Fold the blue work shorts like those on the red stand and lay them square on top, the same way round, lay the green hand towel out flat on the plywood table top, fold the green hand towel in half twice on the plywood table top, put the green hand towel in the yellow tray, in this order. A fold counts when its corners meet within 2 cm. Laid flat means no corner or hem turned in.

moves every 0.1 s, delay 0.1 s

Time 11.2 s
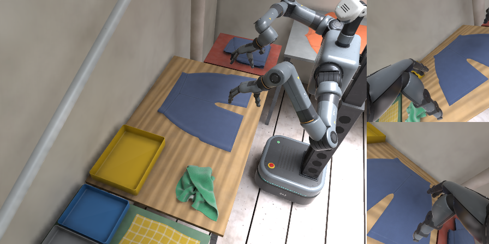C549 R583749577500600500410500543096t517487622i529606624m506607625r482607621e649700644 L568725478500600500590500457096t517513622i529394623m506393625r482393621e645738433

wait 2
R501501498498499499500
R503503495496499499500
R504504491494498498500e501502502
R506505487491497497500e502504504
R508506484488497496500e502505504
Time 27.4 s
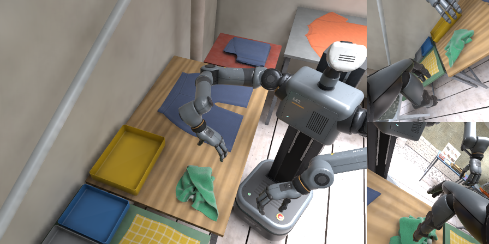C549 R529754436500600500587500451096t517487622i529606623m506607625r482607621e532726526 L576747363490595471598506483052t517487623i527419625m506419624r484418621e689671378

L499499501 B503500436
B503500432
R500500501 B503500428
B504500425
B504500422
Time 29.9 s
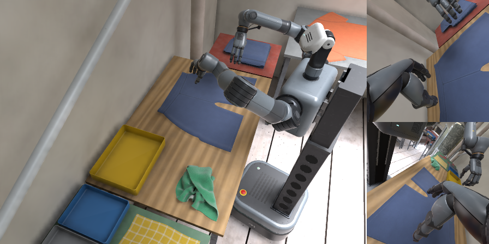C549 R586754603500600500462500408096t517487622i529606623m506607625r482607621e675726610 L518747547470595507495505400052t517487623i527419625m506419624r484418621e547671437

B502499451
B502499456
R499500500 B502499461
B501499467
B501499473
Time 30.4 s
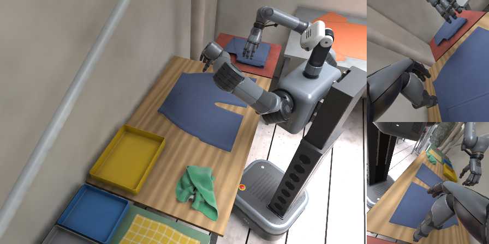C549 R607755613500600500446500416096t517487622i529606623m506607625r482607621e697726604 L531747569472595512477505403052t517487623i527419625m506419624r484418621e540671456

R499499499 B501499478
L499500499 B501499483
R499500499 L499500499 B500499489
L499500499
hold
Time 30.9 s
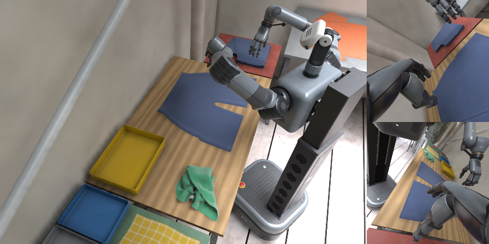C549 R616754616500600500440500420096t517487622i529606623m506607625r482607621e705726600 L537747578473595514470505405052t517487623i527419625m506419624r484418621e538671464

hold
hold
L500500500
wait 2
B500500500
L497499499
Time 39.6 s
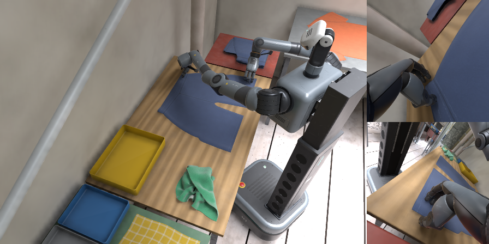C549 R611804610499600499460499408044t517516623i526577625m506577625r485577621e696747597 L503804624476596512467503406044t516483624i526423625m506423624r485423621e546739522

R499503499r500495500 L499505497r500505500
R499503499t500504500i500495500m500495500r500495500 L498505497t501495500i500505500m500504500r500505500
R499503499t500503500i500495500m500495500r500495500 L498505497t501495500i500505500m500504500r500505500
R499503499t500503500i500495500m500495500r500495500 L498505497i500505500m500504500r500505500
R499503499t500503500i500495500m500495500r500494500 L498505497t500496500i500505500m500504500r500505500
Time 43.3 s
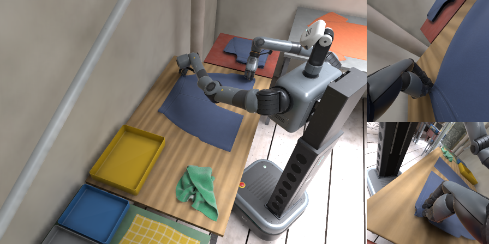C549 R609799605500600500460500408000t515535624i524551625m506551626r487547621e697746598 L502802620477597512466503406000t511459623i524453624m506447626r487452621e539744512

R497475491 L497485494
R496475491 L497486494499500500500
R496476489 L497486494
R495477487 L498486493
R495477486 L497487492
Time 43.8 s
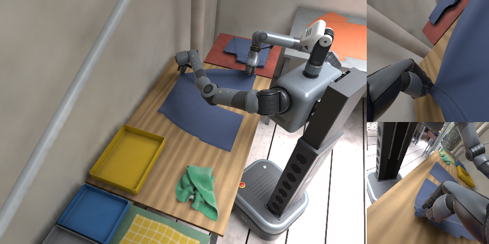C549 R607786600501600501461501408000t515535624i524551625m506551626r487547621e697742599 L500794617477597511466503406000t511459623i524453624m506447626r487452621e535743508

R494478485 L496487492
R494479485 L496488491
R494478485 L497488491
R494478484 L496488491
R494479484e494491504 L496488491
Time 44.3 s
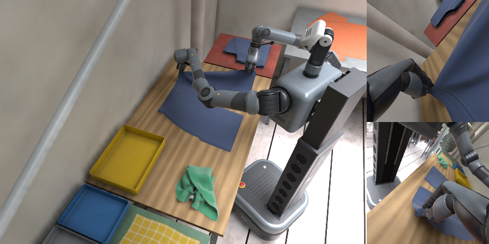C549 R603774592501600501460501408000t515535624i524550625m506551626r487547621e695739601 L498788612477597511466503406000t511459623i524453624m506447626r487452621e531743502

R494480483 L496488490
R493481483 L496488490
R493481482 L496489490
R493481482 L496489489
R493481482 L496489489
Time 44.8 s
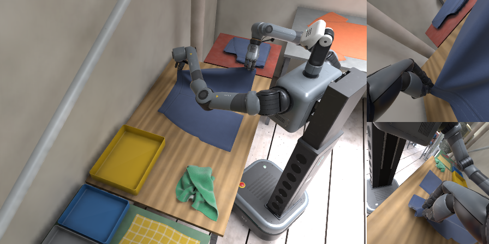C549 R600763583501600501460501408000t515535624i524550625m506551626r487547621e691736603 L496781607477597511466503406000t511459623i523453624m506447626r487452621e528742497

R493481481 L496489489
R493483481 L495490489
R493483481 L495490488
R492483480 L495490488
R492484479 L496491488
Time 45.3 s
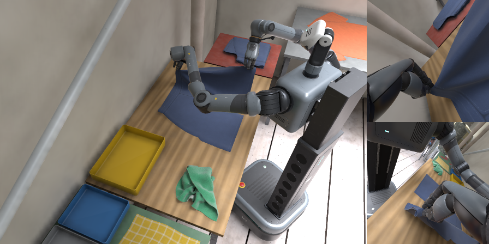C549 R595753574501600501460501408000t515535624i524550625m506551626r487547621e684733604 L493776601477597511466503406000t511459623i523453624m506447626r487452621e525741492

R492485479 L495491488
R492485479 L495491488
R492486479 L495491487
R492487478 L495492487e495494487
R492487477 L495493487e496495486
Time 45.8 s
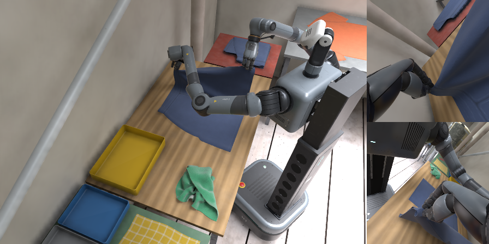C549 R591745562501600501460501408000t515535624i524550625m506551626r487547621e676731606 L491771595477597511466503406000t511459623i523453624m506447626r487452621e522740486

R491488477 L495493487
R491490476 L495494486
R491491476 L494494486
R492492478 L495495487
R493493480 L495495488
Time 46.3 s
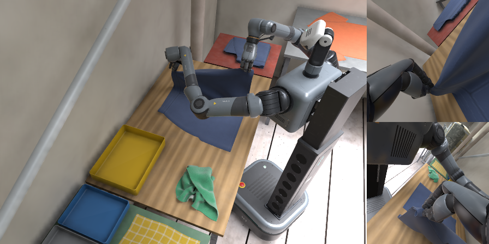C549 R585739550501600501460501408000t515535624i524550625m506551626r487547621e665727605 L488768587477597511466503406000t511459623i523453624m506447626r487452621e520738479

R494495484 L496497491
R496496488 L497498493
R498498493 L499499496
hold
hold
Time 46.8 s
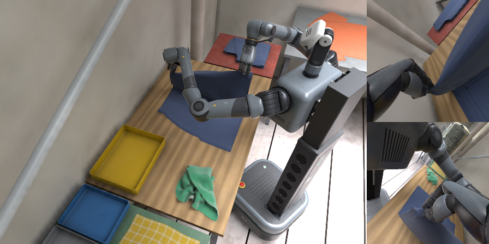C549 R582737542501600501460501408000t515535624i524550625m506551626r487547621e659726605 L486766583477597511466503406000t511459623i523453624m506447626r487452621e520737476

hold
hold
hold
hold
L500499500
hold
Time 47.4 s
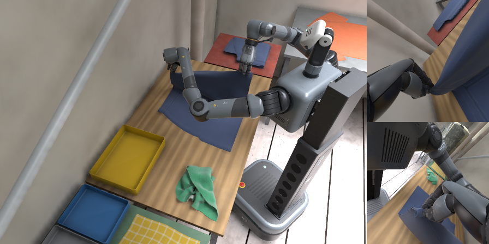C549 R582737542501600500460501408000t515535624i524550625m506551626r487547621e659726605 L486766583477597511466503406000t511459623i523453624m506447626r487452621e520737476

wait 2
R499500496 L499500498501500500500
R497500492 L498500495502500500500
R495501486 L498500492502500500500
R493502482 L497500490502500499500
R493503480 L496501488503500499500
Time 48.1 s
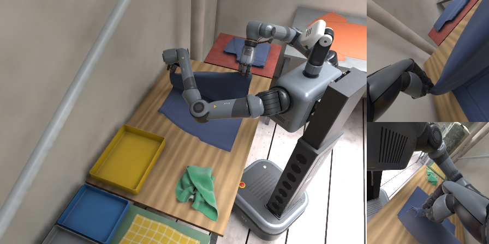C549 R581737539501600500460501408000t515535624i524550625m506551626r487547621e656725604 L485766581477597513466504406000t511459623i523453624m506447626r487452621e519738473

R492505479499500501500 L495501488503500499500
R492506478 L495502487503500499500
R492507478 L496502487503500499500
R492508479e488497496 L496503488503500499500
R492509480e489498496 L495504488503500499500
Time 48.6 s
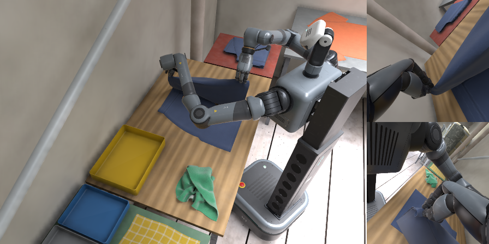C549 R576740528500600500460500408000t515535624i524550625m506551626r487547621e648726601 L483767575479596518466510406000t511459623i523453624m506447626r487452621e520740466

R493511480 L495506488503500498500
R493513481 L495507488503500498500
R493514482 L495508489503500499500
R493514482 L496509489502500499500
R494514482t507541478 L496508489502500499500
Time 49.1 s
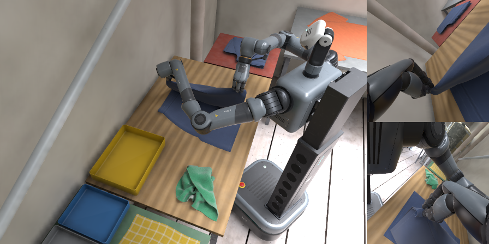C549 R572747518500600500460500408000t515535624i524550625m506551626r487547621e641726598 L480770569482596523467516407000t511459623i523453624m506447626r487452621e521742460

R494515482 L496508489503500499500
R493515482 L496508489503500498500
R493515482 L496508489503500498500
R494515483 L495508490503500499500
R494515483 L496509490503500499500
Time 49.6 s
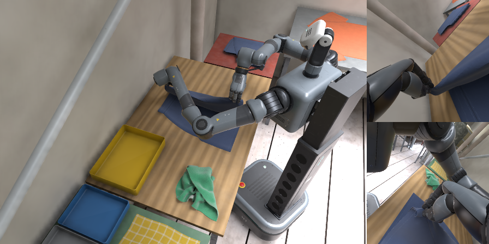C549 R568755508500600500460500408000t515535624i524550625m506551626r487547621e635728594 L478775563485595528467522408000t511459623i523453624m506447626r487452621e522744454

R494516483 L496509490503500498500
R494517484 L496509490503501498500
R494517484 L496509490503501499500
R494517484 L496510491503500499500
R495517485 L497510491503500498500
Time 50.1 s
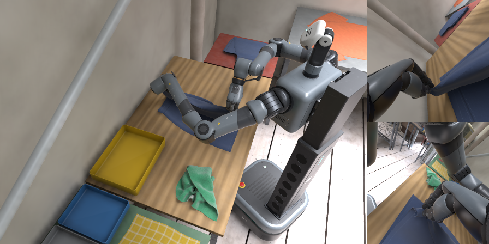C549 R564764499500600500460500408000t515535624i524550625m506551626r487547621e629732588 L475780558487593534467528410000t511459623i523454624m506447626r487452621e524747451

R495518485 L497510491503500498500
R494518485 L496510491503500499500
R494518486 L496510491503500499500e503503495
R495518486 L497511491503500499500
R495519486 L497511492503500499500
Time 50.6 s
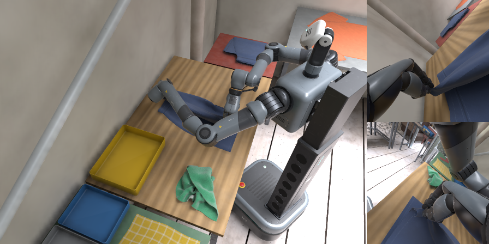C549 R560774491500600500460500408000t515535624i524550625m506551626r487547621e624735583 L473785553490592539468534411000t511459623i523454624m506447626r487452621e526750448

R496520487 L497510493503500498500
R496520488 L497511493503500498500
R496520489 L497512493503500499500
R496521490 L498512493502500499500
R497521490 L498512494502500499500
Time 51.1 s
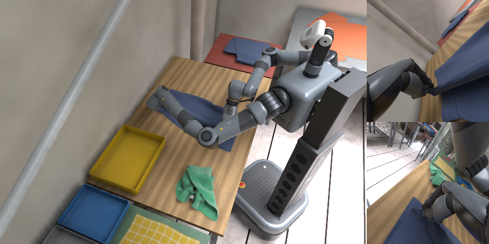C549 R558785485500600500460500408000t515535624i524550625m506551626r487547621e621739577 L471791549492590544469540414000t511459623i523454624m506447626r487452621e528754447

R496521491 L498512494503500499500
R497520492 L498511495503500498500
R498518493 L498510496
R499514495 L499508498501500499500
R499510497 L500505499
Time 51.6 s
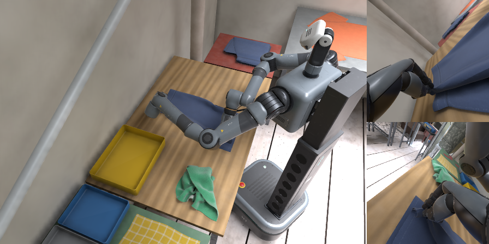C549 R556796480500600500460500408000t515535624i524550625m506551626r487547621e619744572 L470798546495588547470544415000t511459623i523454624m506447626r487452621e530757448

R500505498 L500503499501500500500
hold
hold
hold
hold
hold
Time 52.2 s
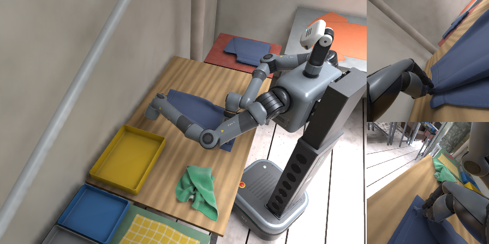C549 R555799479500600500460500408000t515535624i524550625m506551626r487547621e619745571 L470799546495587548470545416000t511459623i523454624m506447626r487452621e530758448

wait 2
R501501499 L501500500
R502502498 L501501499
R503502497 L502501498
R503502497 L502501498
R503502498 L502501498
R502502498
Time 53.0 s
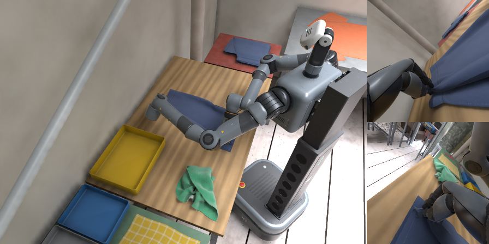C549 R556800478500600500460500408000t515535624i524550625m506551626r487547621e619746571 L471800545495587548470545416000t511459623i523454624m506447626r487452621e531758448

R502501499 L501501499
hold
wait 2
Rt507540480i498477489m500487493r500501500 Lt511464480i498519489m500514492r500499500
Rt505524489i499491495m500498496r499509501 Lt508480491i500505497m500503496r499491502
Rt502499498i501513500m500516500r498522501 Lt506508500i502482503m500489499r498483501
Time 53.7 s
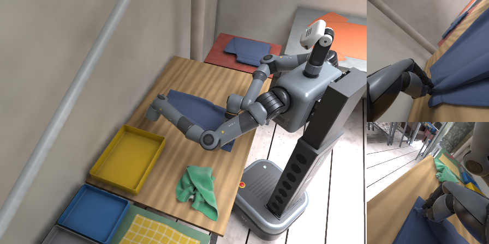C549 R557800478500600500460500408000t515535624i524550625m506551626r487548621e620746571 L471800545495587548470545416000t511459623i523454623m506447626r487452621e531758447

Rt502483500i502522501m500520500r498525501 Lt506524501i502473501m500483499r498472501
Rt502478501i502524499m500517499r499516500 Lt507527501i502475501m500480499r498480500
Rt500482501m500513499r499510499 Lt502519501i502483499m500486500r499489499
R500500500t500494500i501506499m500507500 Lt500506500i501494500
Li500498500m500499500r500499499
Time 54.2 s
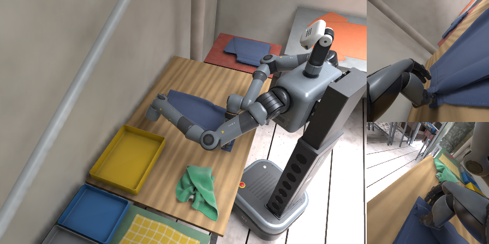C549 R557800477500600500460500408041t517517624i526576624m506574624r485574621e620746571 L471800545495587548470545416042t517483624i526424625m506424624r485425622e531758447

hold
Lt500499500
R500500500
hold
L500500500
R499499498 L499500499
R499499497 L499499498
R499499497e496493499 L499498497
R499499497e494489500 L499498496
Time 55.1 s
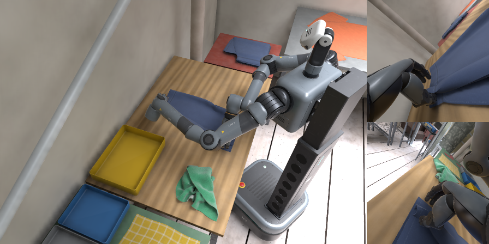C549 R557800477500600500460500408042t517518623i526576624m506576625r485576621e619746570 L471800545495587548470545416042t517482624i526424625m506424624r485424621e531758447

R498498497e494489499 L499499497
R498499497e495490499 L499499497
R499499497e494489498 L498498497
R500499496e495491498 L498499497
R499498496e495491498 L499498497
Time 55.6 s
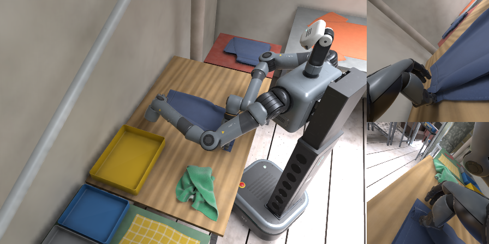C549 R556799475500600500460500408042t517518623i526576624m506576625r485576621e616740569 L470799543495587548470545416042t517482624i526424625m506424624r485424621e531758446

R499499497e496492498 L499498497
R499499499e498495499
hold
hold
R500498501499500500500e500496503 L502498500498500500500
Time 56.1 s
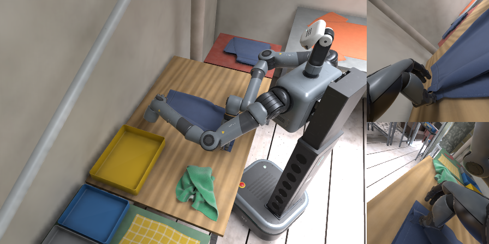C549 R555799474500600500460500408042t517518623i526576624m506576625r485576621e614737569 L469799542495587549470545416042t517482624i526424625m506424624r485424621e531757446

R499496503498500501500e500492505 L504496500495500501500
R498494504497500502500e501491507 L506493500491500502500
R498492505496500502500e502492508 L507492501488500503500
R497491507495501502500e505495511 L509491501486501503500
R496491509495501503500e508501512 L510491501485501503500
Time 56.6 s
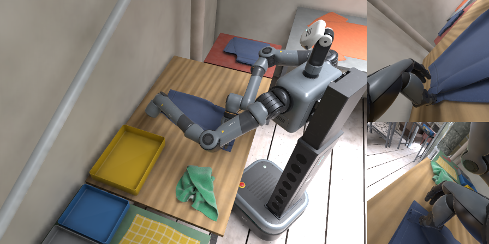C549 R554796475498600496460495408042t517518623i526576624m506576625r485576621e615734571 L471797541493592538469534411042t517482624i526424625m506424624r485424621e529753443

R496493509494500503500e508503511 L510492502484501503500
R496495510494500502500e508503510 L510493502484501503500
R496496511495500502500 L509496502485500503500
R495498511495500503500 L510498502487500503500
R495500512495500502500 L510500503490500503500
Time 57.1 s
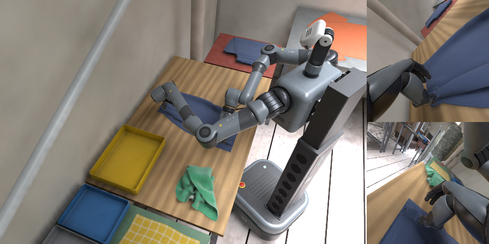C549 R552793480493599486460484410042t517518623i526576624m506576625r485576621e619734577 L476793541487599510467505406042t517482624i526424625m506424624r485424621e525744444

R495501513496500502500 L510500503492500502500
R496502513497500502500 L510501503493500502500
R496503513497500501500 L509501503493500502500
R496503513497500501500 L509502504493500502500
R495503513496500502500 L509503504493500501500
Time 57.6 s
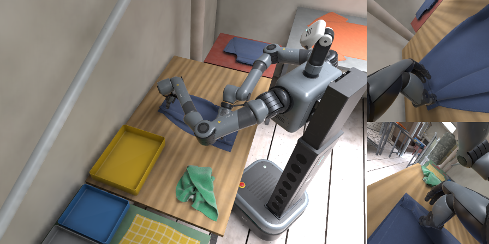C549 R549794487489597478461476411042t517518623i526576624m506576625r485576621e624737582 L482794542482598494467488406042t517482624i526424625m506424624r485424621e523742446

R495506511496500502500 L507506503492500501500
R496509507496500501500 L504507503492499502500
R497511503498500501500 L502509501
R497512499 L500509498
R496509493 L498507493e499496496
